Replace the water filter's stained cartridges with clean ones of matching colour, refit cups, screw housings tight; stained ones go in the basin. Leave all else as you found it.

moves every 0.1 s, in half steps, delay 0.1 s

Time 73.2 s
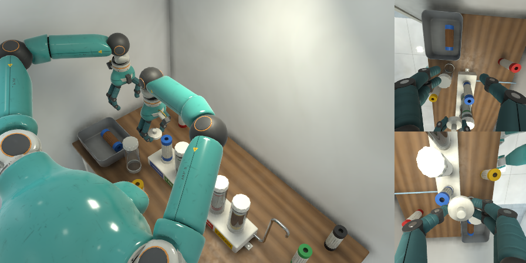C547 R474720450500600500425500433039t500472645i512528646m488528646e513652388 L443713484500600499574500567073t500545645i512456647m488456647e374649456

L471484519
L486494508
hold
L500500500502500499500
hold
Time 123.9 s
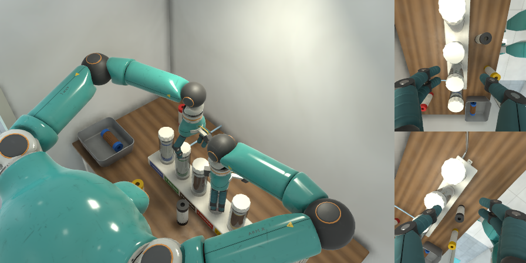C547 R530717387507600507476508403070t500456645i512543646m488543646e569645326 L506715427500600500416500446073t500546646i512455646m488455646e435656452

R589458472496560508500 L534512489498596501500
R585458474494556509500 L526508491500572500500
R577460476495550506500 L518504494500546500500
R556474481495538504500 L508502497500522500500
R533484488497524502500
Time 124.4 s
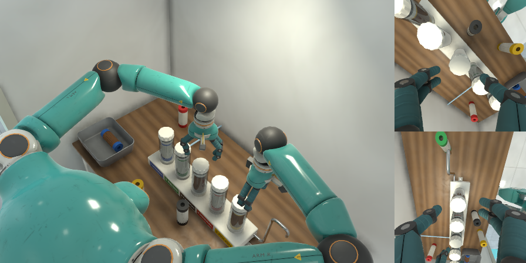C547 R553706379501600501431501428070t500456645i512543646m488543646e570642307 L514717425500600500401500511073t500546646i512455646m488455646e442658448

R515492496
R503498500500502500500
hold
hold
L500512500500502500500
L498528501500504500500
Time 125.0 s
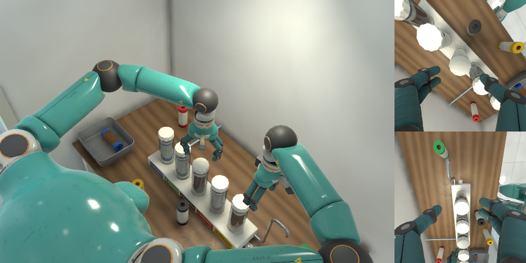C547 R556704378500600500426500433070t500456645i512543646m488543646e570642305 L514717425500600500401500512073t500546646i512455646m488455646e443659448

L497550500500506500500
L499564498500506500500
L500556500500506500500
L500536500
L500518500
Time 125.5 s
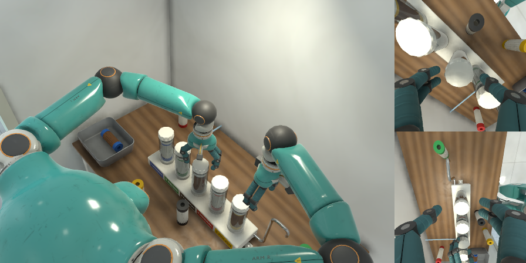C547 R556705378500600500426500433070t500456645i512543646m488543646e570642305 L514730425500600500401500517073t500546646i512455646m488455646e443666449

hold
hold
hold
L499498498t500492500i500509500m500509500
L499498498500498500500t500488500i500512500m500512500
Lt500488500i500512500m500512500
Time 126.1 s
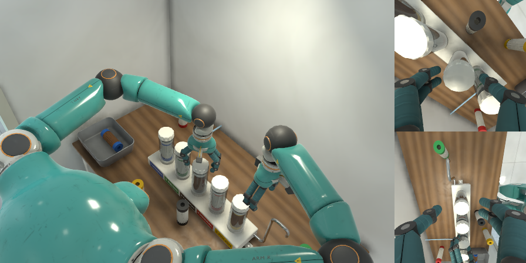C547 R556704378500600500426500433070t500456645i512543646m488543646e570642305 L513732424500600500401500517067t500543646i512459646m488459646e443667449

L500500500500498500500t500489500i500511500m500511500
L500500500500496500500t500490498i500508499m500507499
L499500498500496500500t500476492i500519495m500518495
L499500498500494500500t500461482i500532490m500530490
L500500500500492500500t500459480i500534488m500533488
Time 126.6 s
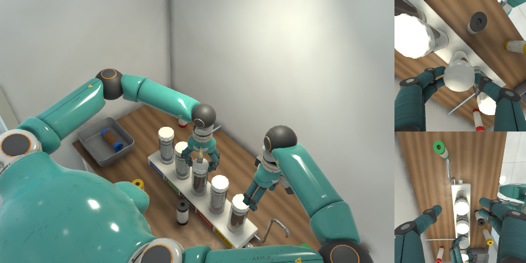C547 R556704378500600500426500433070t500456645i512543646m488543646e570642305 L513732424500600500401500514048t500532645i512466646m488468646e443667449

L500498500500488500500t500457479i500537487m500536487
L500498500500482500500t500459480m500535488
L500498500500472500500t500460481i500536488
L500498500500462500500i500535488m500534488
L500498500500446500500t500461482m500533489
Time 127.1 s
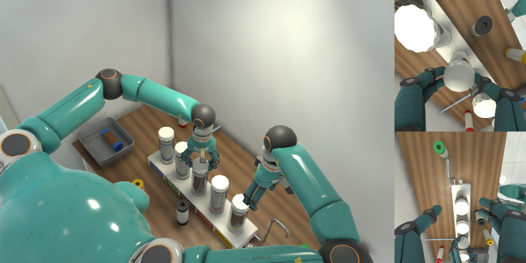C547 R556704378500600500426500433070t500456645i512543646m488543646e570642305 L513732424500600500400500497047t500531645i512467646m488468646e443667449

L500498500500430500500
L501498502500412500500i500534489
L501498502500396500500t500462483
L501496502502388499500
L500496503502388499500
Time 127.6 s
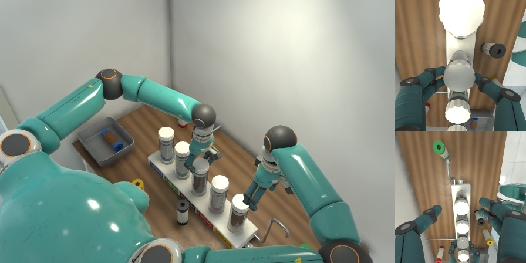C547 R556704378500600500426500433070t500456645i512543646m488543646e570642305 L513732424500600500432500427047t500532645i512467646m488468646e443667449

L501496504500388497500
L501496504500388497500
L499496506502388499500
L499496506502388499500i500532489m500531490e499488498
L499496506502388499500
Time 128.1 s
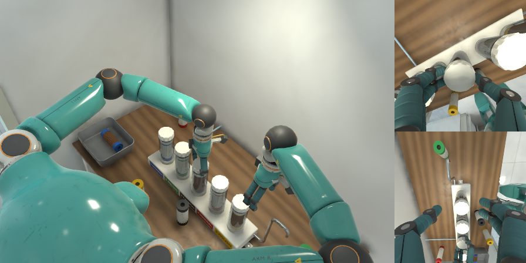C547 R556704378500600500426500433070t500456645i512543646m488543646e570642305 L514732423500600500529500404047t500532645i512468646m488469646e443666449

L498496507502388499500
L498496507502388499500
L498496507502390499500
L496496505502390499500
L495496506502388499500
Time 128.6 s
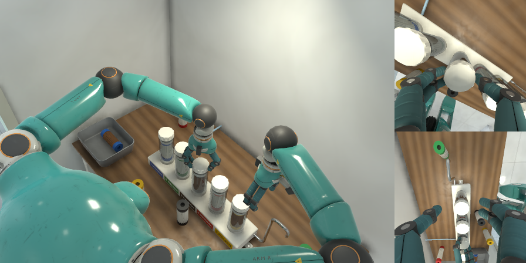C547 R556704378500600500426500433070t500456645i512543646m488543646e569642305 L514732423500600500597500478047t500532645i512468646m488469646e443665448

L495494506500388500500t500462484i500531490m500530490
L495494506500388500500
L494494505502388499500
L494494505502388499500
L494494505502388499500e498484501
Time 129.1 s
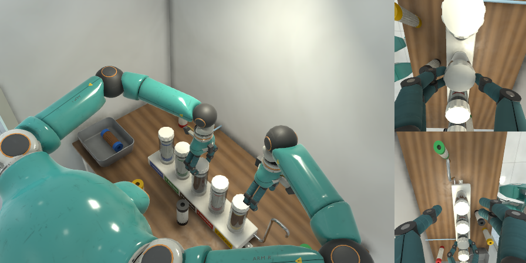C547 R556705378500600500426500433070t500456645i512543646m488543646e569642305 L514732424500600499568500574047t500532645i512468646m488469646e443664448

L492494503502388499500
L494494502502390499500
L494494502502390499500
L494494502502388499500
L494494502500392500500
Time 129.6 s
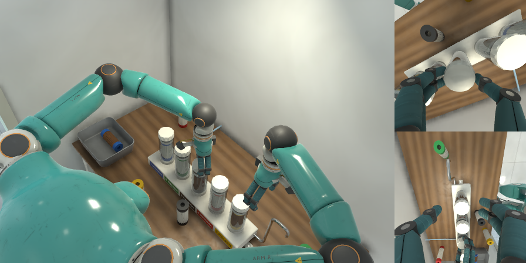C547 R556704378500600500426500433070t500456645i512543646m488543646e570642305 L514731424501600500470501595047t500532645i512468646m488469646e443662448

L496494501501408502500
L496494501501428502500
L496494501503460500500
L496494501503486500500
hold
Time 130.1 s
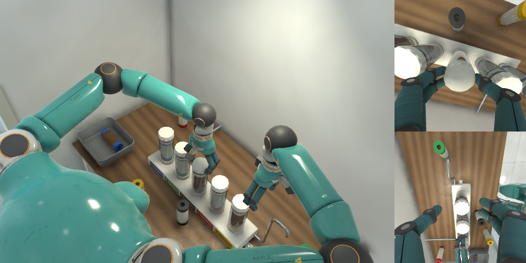C547 R556704378500600500426500433070t500456645i512543646m488543646e569642305 L514731424500600500419500558047t500532645i512467646m488469646e443660448

hold
L497494500501504502500t500471490i500524493m500523493
L500496500501506502500t500490498i500509499m500508499
L500498500501508502500t500501500i500499500m500499500
L500498500500516500500t500502500i500498500m500498500
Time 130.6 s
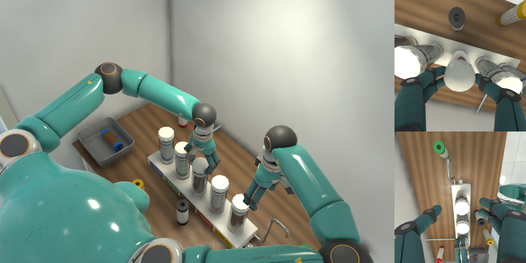C547 R556704378500600500426500433070t500456645i512543646m488543646e569642305 L514731424500600500420500559048t500533645i512467647m488468646e443660448

L500500500501538502500t500503500i500497500m500497500
L500500500500564503500t500503500i500496500m500496500
L500500497500590503500t500507500i500493500m500492500
L499500498501608502500i500495500
L500500500500614500500m500496500
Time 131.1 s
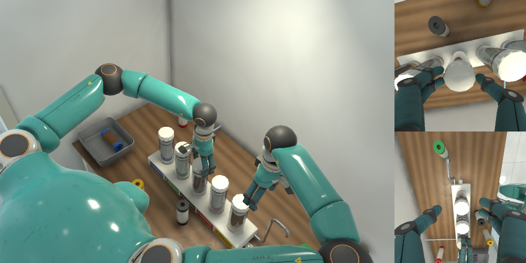C547 R556705378500600500426500433070t500456645i512543646m488543646e570642305 L514731424500600500465500594061t500539645i512461647m488462647e444661448

L500500500498616501500
L500500500500616503500
L500500500501614502500
L500500500500614500500
L500500500500616500500
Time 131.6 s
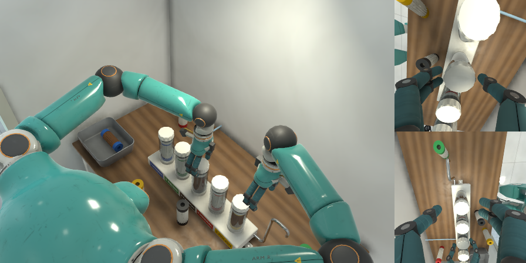C547 R556705378500600500426500433070t500456645i512543646m488543646e570642305 L514731424500600500566500575066t500542645i512459647m488459647e443663448

L500500500501616502500
L500498500501616502500
L500498500500616503500
L500500500500616503500
L500500500500616500500
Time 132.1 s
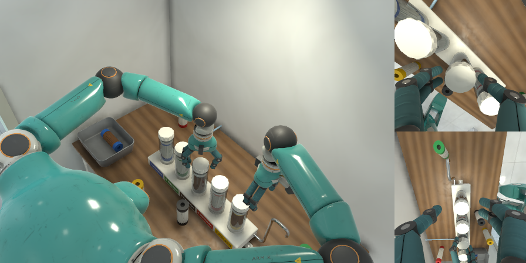C547 R556704378500600500426500433070t500456645i512543646m488543646e570642305 L514731424500600500597500475066t500542645i512459647m488459647e443665448

L500500500500614500500
L500500500500616503500
L500500500500616503500
L500500500500616500500
L500500500500616500500
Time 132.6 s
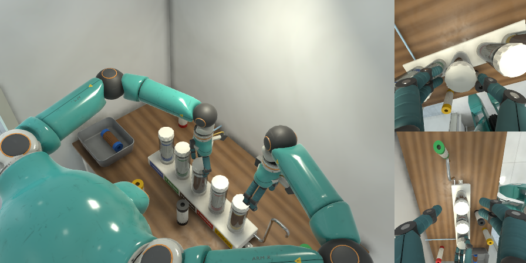C547 R556704378500600500426500433070t500456645i512543646m488543646e570642305 L514731424500600500522500402066t500542645i512459647m488459647e443666448

L500498500500616503500
L500498500500616503500
L500500500500616500500
L500500500500616500500
L501500502500614503500
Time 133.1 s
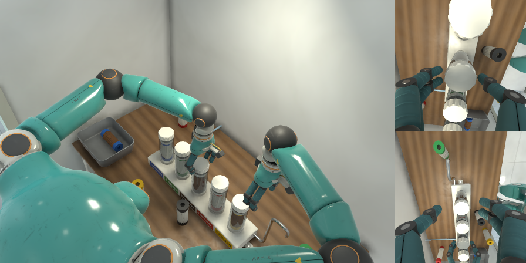C547 R556704378500600500426500433070t500456645i512543646m488543646e570642305 L514731424500600500423500436066t500542645i512459647m488459647e443667448

L500500500500612503500
L500500500500596500500
L500500500500574500500
L500500500501542502500
hold
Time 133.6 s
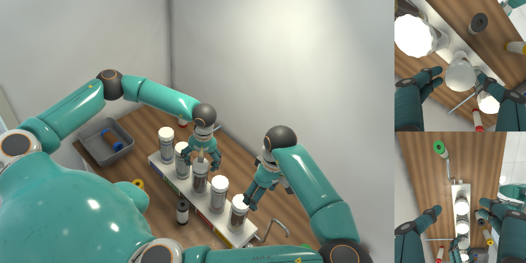C547 R556704378500600500426500433070t500456645i512543646m488543646e570642305 L514731424500600500401500517066t500542645i512459647m488459647e443667449

hold
L498500501t500496500i500504500m500504500
L497500502499498498500t500488500i500512500m500512500
L497500502499496498500t500488500m500512500
L498500501500494500500t500496500i500503500m500503500
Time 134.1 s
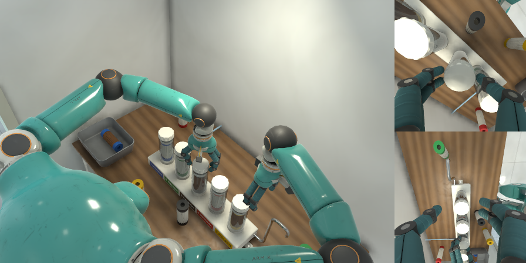C547 R556704378500600500426500433070t500456645i512543646m488543646e570642305 L514731424500600500402500518054t500536645i512465647m488465647e443667449

L498500501498488501500t500483496i500514497m500513497
L498500501500476500500t500466487i500528492m500526492
L500500500500458500500t500457479i500536487m500535488e502492499
L500500500500438500500t500459480m500533488
L501498502502412499500t500458479i500537486m500535487
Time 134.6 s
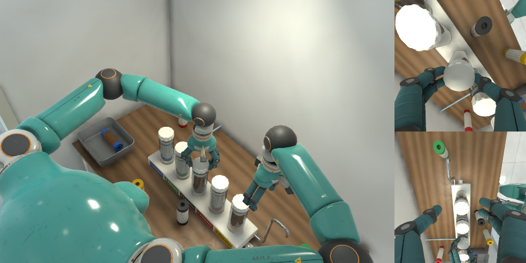C547 R555704378500600500426500433070t500456645i512543646m488543646e570642305 L513731424500600500400500493047t500531645i512466647m488468646e443666449

L501498502500394497500t500460481i500536487m500534488
L501498502500388497500i500536488m500533489
L502498503499384498500t500461482i500535488m500532489
L504498505500384497500
L504498505502384499500t500461483i500534489m500531490
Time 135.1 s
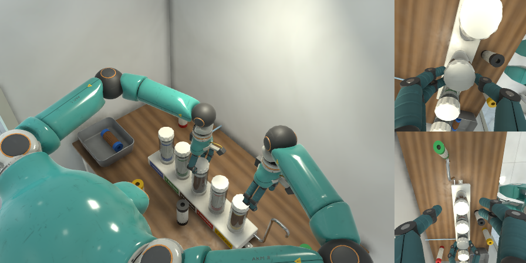C547 R556704378500600500426500433070t500456645i512543646m488543646e570642305 L513731424500600499453499412046t500532645i512467647m488469646e443666449

L504498505502384499500t500461483i500533489
L505498506502384499500
L503496508503384498500
L503496508503384498500
L502496509503384498500
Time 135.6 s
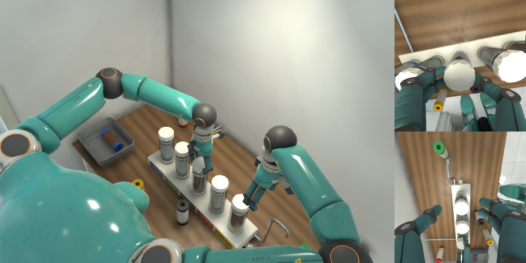C547 R556704378500600500426500433070t500456645i512543646m488543646e570642305 L514731423500600499556500417047t500532645i512467647m488469646e443665448

L502496509502384499500
L500496510502384499500t500462483i500532489m500530490e499486498
L500496510502384499500
L499496508502384499500
L499496508502384499500
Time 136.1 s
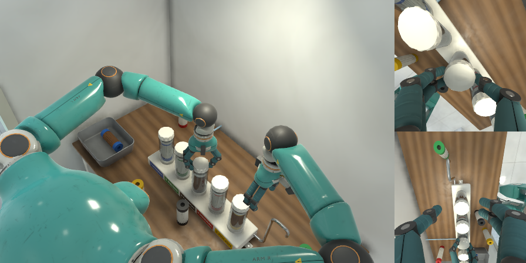C547 R556704378500600500426500433070t500456645i512543646m488543646e569642305 L514731423500600499599500511047t500532645i512467647m488469646e443664448

L499496508502384499500
L498496507503384500500
L498496507502384499500
L496494505502384499500
L496494505502386499500
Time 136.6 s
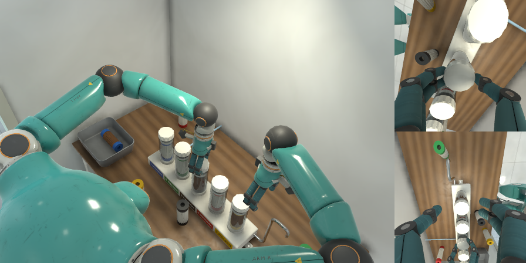C547 R556704378500600500426500433070t500456645i512543646m488543646e569642305 L514731424500600499536501593047t500532645i512467647m488469646e444662448

L497494502502384499500
L497494502502384499500
L498494501502388499500
L500494500502404499500
L500494500502426499500
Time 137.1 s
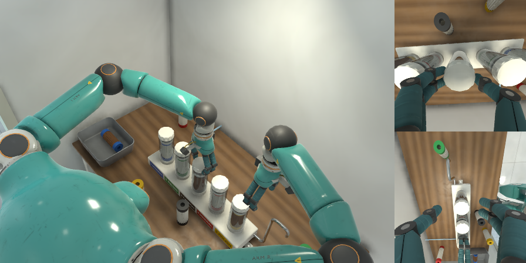C547 R556704378500600500426500433070t500456645i512543646m488543646e569642305 L514731424500600500436500577047t500532645i512467647m488469646e443661448

L500494500500458500500
hold
hold
L500496500t500470489i500525493m500523493
L500498500501504502500t500489498i500509499m500508499
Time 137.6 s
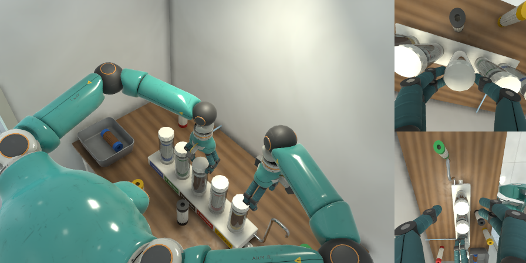C547 R556704378500600500426500433070t500456645i512543646m488543646e569642305 L514731424500600499418501558047t500532645i512467647m488469646e443660448

L501498502501508502500t500501500i500499500m500499500
L501500502500516500500t500502500i500498500m500498500
L498502501500538500500t500503500i500497500m500497500
L498502501501564502500t500503500i500496500m500496500
L498502501501590502500t500508500i500493500m500492500
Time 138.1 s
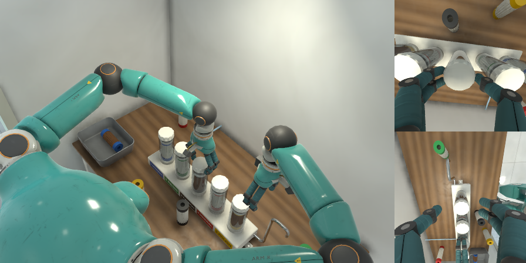C547 R556704378500600500426500433070t500456645i512543646m488543646e569642305 L514731425500600500433500575053t500535645i512463647m488466647e443661448

L499502498500606503500t500506500i500493499m500491500
L499500498500614503500i500497500m500494500
L500500500500614500500t500502500m500498500
L500500500500614500500i500502500m500501500
L500500500501616502500
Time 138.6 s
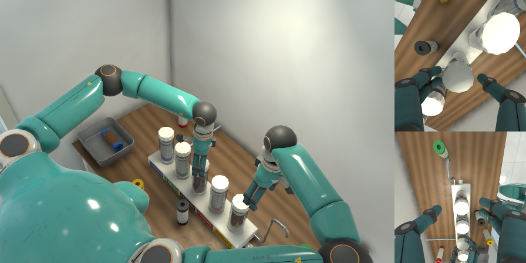C547 R556705378500600500426500433070t500456645i512543646m488543646e569642305 L514731425500600500528500596067t500541645i512458647m488458647e443662448

L499500498501616502500
L499500498500614503500
L500498500500614503500
L500498500500616500500
L500500500500616500500
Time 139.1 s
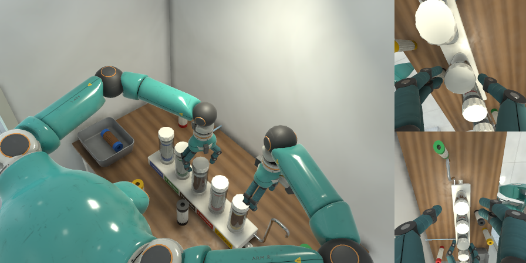C547 R556704378500600500426500433070t500456645i512543646m488543646e569642305 L514731425500600500598500519066t500542645i512459647m488459647e443664448

L500500500501616502500
L500500500500616503500
L500500500500616503500
L500500500500614500500
L500500500500614500500
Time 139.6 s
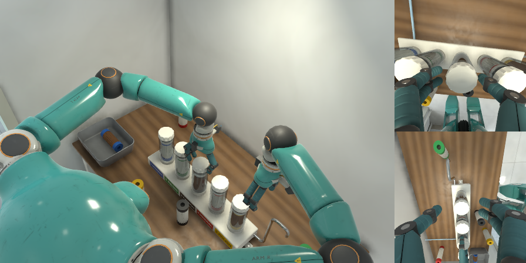C547 R556704378500600500426500433070t500456645i512543646m488543646e569642305 L514731425500600500562500422066t500542645i512459647m488459647e443665448

L500500500500616503500
L500500500500616503500
L500500500500614500500
L500498500500614500500
L500498500500616503500
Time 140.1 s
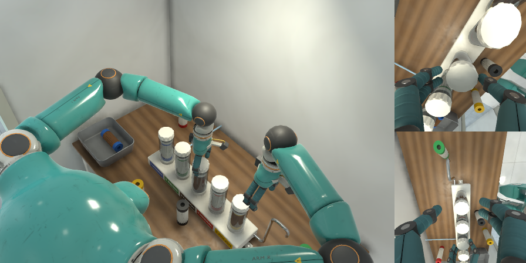C547 R556704378500600500426500433070t500456645i512543646m488543646e569642305 L514731425500600500460500408066t500542645i512459647m488459647e443666449

L500500500500616503500
L500502500500616500500
L500500500500612500500
L500500500501596502500
L500500500501574502500
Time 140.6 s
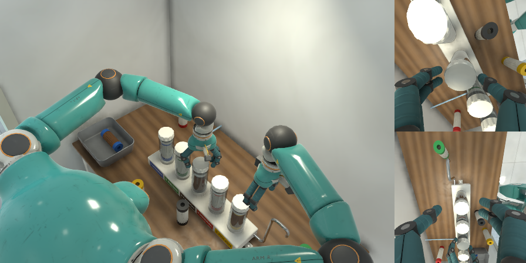C547 R556704378500600500426500433070t500456645i512543646m488543646e569642305 L514731425500600500400500491066t500542645i512459647m488459647e443667449

L500500500500540500500
L500500500498514501500
hold
hold
L497498500502498499500t500496500i500504500m500504500
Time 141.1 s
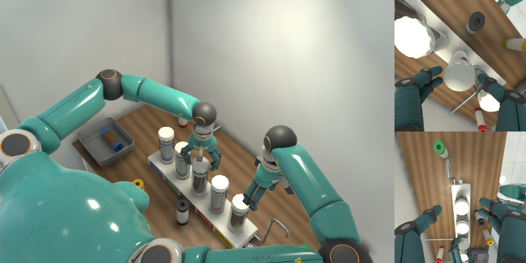C547 R556704378500600500426500433070t500456645i512543646m488543646e569642305 L514731425500600499402500518066t500542645i512459647m488459647e443667449

L497498500502496499500t500488500i500512500m500512500
Li500512500m500512500
L500500500500494500500t500496500i500503500m500503500
L499500498500486500500t500484496i500513497m500512497
L499500498500478500500t500467487i500526492m500525492e502492499
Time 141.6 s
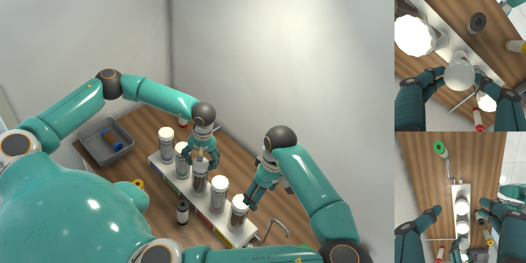C547 R556704378500600500426500433070t500456645i512543646m488543646e569642305 L514730424500600500401500513051t500534645i512465647m488466647e442667449

L500500500500458500500t500458480i500535488m500534488
L500500500500438500500
L500498500502414499500t500457479i500537487m500536487
L501498502502394499500t500458480m500535488
L501498502499386498500t500459480
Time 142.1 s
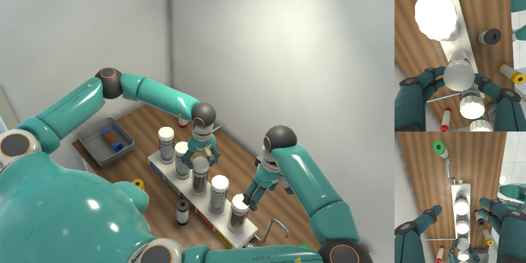C547 R556704378500600500426500433070t500456645i512543646m488543646e569642305 L513731424500600501410500456046t500531644i512467646m488468646e443666449

L502498503500386497500i500536487m500534488
L502498503500386497500
L501498504502384499500t500460481i500534488m500532489
L502498506502384499500
L500498507502384499500
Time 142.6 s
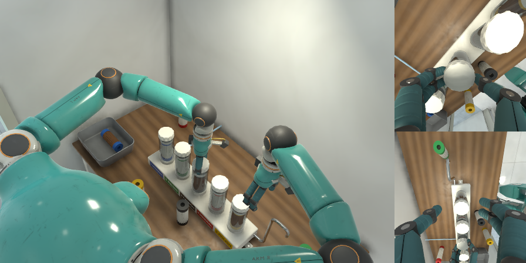C547 R556704378500600500426500433070t500456645i512543646m488543646e569642305 L513730423499600500496500400046t500531644i512467646m488469646e443665448

L500496507500384497500t500460482i500534489
L499496508502384499500
L499496508502384499500t500461482
L499496508502384499500i500533489m500531490e498486501
L499496508502384499500
